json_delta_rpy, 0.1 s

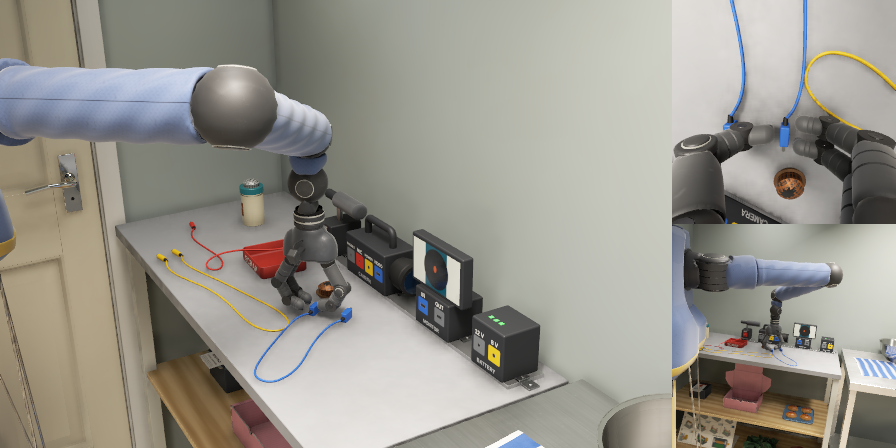R 617 -492 18, 0 0 -100, -42 91 0, 22, tips 0 -23 158, 15 22 160, -15 22 160. Camera -309 -1786 835, 56 74 -37, 79 -62 -3

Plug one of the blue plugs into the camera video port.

{"arm": {"grip": 0.11, "thumb": {"thumb_x": 0.0, "thumb_y": 3.5, "thumb_z": 0.0}, "index": {"index_x": 0.0, "index_y": -4.3, "index_z": 0.0}, "middle": {"middle_x": 0.0, "middle_y": -4.2, "middle_z": -0.1}}}
